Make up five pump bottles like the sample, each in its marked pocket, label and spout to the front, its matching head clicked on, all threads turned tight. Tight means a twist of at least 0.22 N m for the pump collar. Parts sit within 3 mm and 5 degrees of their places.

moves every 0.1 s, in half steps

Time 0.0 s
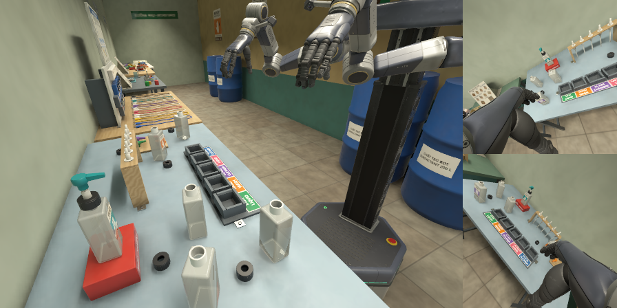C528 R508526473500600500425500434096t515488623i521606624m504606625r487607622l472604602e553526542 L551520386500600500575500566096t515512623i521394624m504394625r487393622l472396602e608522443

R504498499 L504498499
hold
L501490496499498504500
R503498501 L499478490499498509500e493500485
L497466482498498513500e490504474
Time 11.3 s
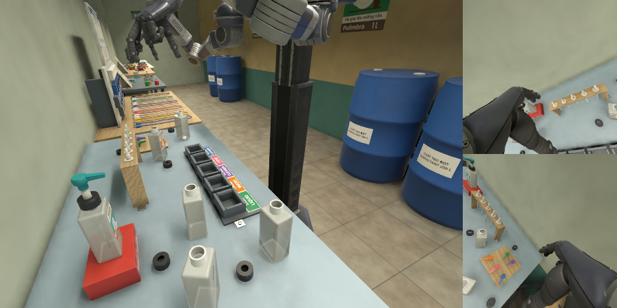C528 R403510510501600500429500430096t515489623i523605625m506605625r490540566l479539560e452513577 L451503406500600500579500562096t515512623i524395625m506394625r490460566l479461560e528487375

R557582476500424500500t500505501i500495500m500495500 L566554429500504500500t500495501i500501500m500501500r499500500l501500500
R561590475500418500500t500505501i500499500m500499500 L571558424500504500500t500491502i500502501m500503501r500500499l500500499
R561594475500416500500t500509502i500497501m500496501r500500498l500500499e527562479 L572560421500504500500t500499500i500502500m500504500r500500501l500500501e607558473
R562594477498414501500t500505500i501495500m500495500r500500499l501500500e521550479 L572560423500504500500t500497501i500502501m500503500e612556484
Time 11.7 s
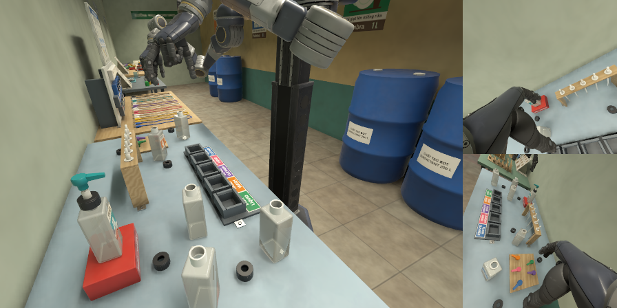C528 R416532504501600500486500401091t515496625i523601626m506602626r490540566l479539559e458528573 L467517389500600500581500559088t515502625i523401626m506399626r490460565l478461559e549499368

R562594477498414501500i501495500r500500501e514536483 L572560423500504500500t500493501i500503501m500504500r500499498l500500498e610558497
R562594477500414500500m500496499r500500501e505516490 L572560423500504500500t500499499i500502499m500505500r500500501l501500500e607560509
R559590475500416500500t500502500i500497500m500495500e494494500 L572560423500504500500i500506499r500500501e602556519
R556586476500422500500t500503500i500496500m500495500e484488497 L571560424t500502499i500505499m500504500e597554529
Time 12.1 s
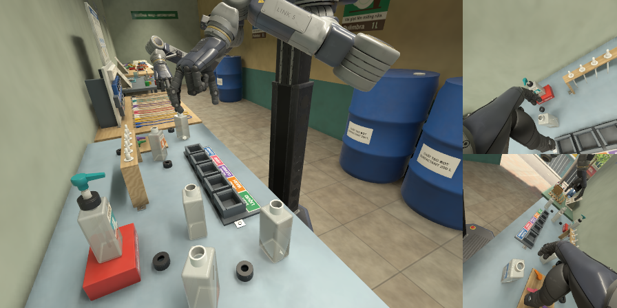C528 R428550499501600500541500409082t515499625i524595626m506596625r490540566l479539560e460533571 L480529374500600500582500557080t515499625i523404627m506404626r490460566l479461559e573512369

R545570484498436501500t500505500i500498500m500498500r500500499e483490493 L571560424500504500500t500498499i500502499m500505499l500500501e588550535
R532548490498454501500t500502500i500498500m500498500r499500500 L571558424t500496500i500503500m500505500e580544540
R519526494500474500500t500504500i500498500m500496500r500500499 L571560426500504500500t500496500i500504500m501505500e570542543
Rt500510500i499494500m500493500r500500497l500500498 L571560426500504500500t500499500i501500500m501501500e559536542
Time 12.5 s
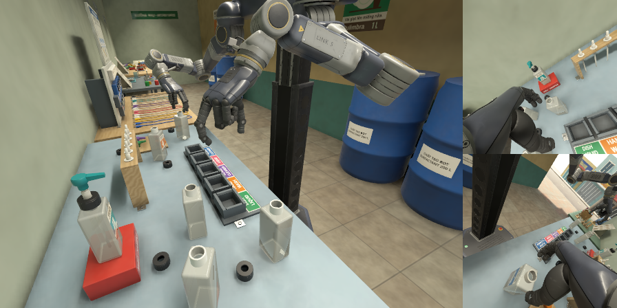C528 R437563496500600500576500434074t515503625i524592626m506592625r490540566l479539560e457532569 L495542357500600500584500554073t515498624i523409626m506410625r490460566l479461560e591522378

Rt500499500i500500499m501500500r500501500l499500500 L571560424500504500500t500494500i500502500m500503500r500500499l500500499e548530540
R501498502i500502500m500503500r500500501l500500501 L571558424t500497500i500503500m500503500l500500499e538524536
R501500502l500500501 L569558426500504500500t500496500i500504500l501500500e528520531
L566554429t500495500m500503500l501500500e520516523
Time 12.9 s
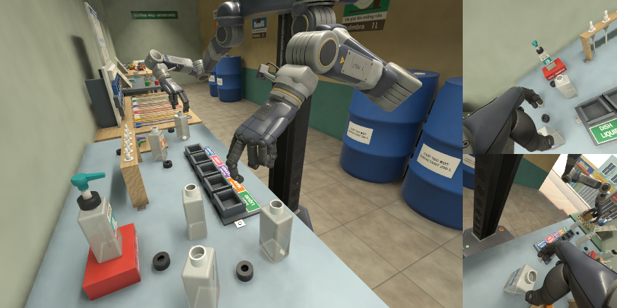C528 R437564496501600500577500436073t515504625i524591625m506591625r490540566l479539560e457532569 L512557338500600501586500552065t515493625i524413626m506414625r490460566l479461559e600528386

L554544444498502501500t500488499i500505500m500506499r500500497l500500498e511512515
L538530461497502499500t500497500i500502500m500502500r500500501l499500500
L523516478t500504500i500499500m500498500r500500501l500500501
Li500498500
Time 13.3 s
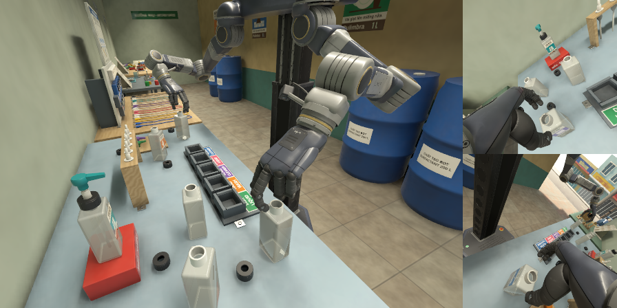C528 R437564496501600500577500436074t515503625i524592626m506591625r490540566l478539560e457532569 L521564329501600500586499550057t515488624i524416626m506416625r490460566l478461559e602530389

hold
hold
hold
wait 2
R503498503 L499498503
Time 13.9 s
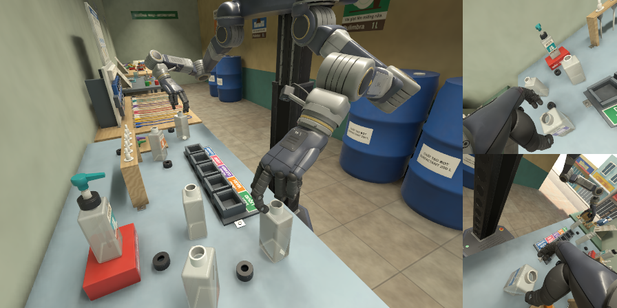C528 R437564496501600500576500436074t515503625i524592626m506591625r490540566l478539560e457532569 L521564329501600500586499550062t515492624i524414626m506414625r490460566l479461559e602530389

hold
hold
R501500502m500499500 L501502502t500498500m500501500
R499502503500498500500t500501500 L499510503t500496500i500501500
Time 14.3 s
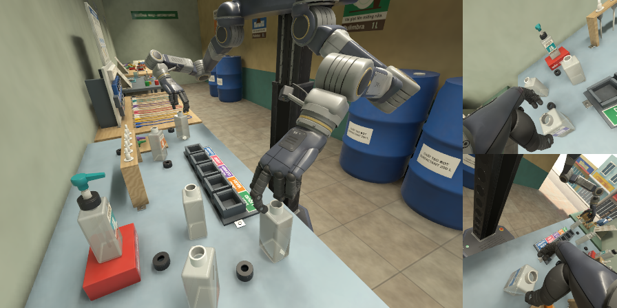C528 R437564496501600500577500436074t515503625i524592626m506591625r490540566l478539560e457532569 L520565329501600500586499550061t515491624i524414626m506415625r490460566l479461559e602530389

R499504503t500507500i500497500m500496500r500500499l501500499 L496522501500498500500t500490500i500504500m500504500r500500498l500500499
R497510505500498500500t500501500i500499500m500499500r500501500l501500500 L498538501t500497500i500501500m500501500r499500500l501500500
R497520505500496500500t500508500i500496500m500495500r500500499l500500499 L500548500t500493500i500504500m500505500r500500498l500500499
R499536504t500498500i500499500m500501500r500500501l500500501 L501542502t500497500i500505500m500505500r500500501l500500501
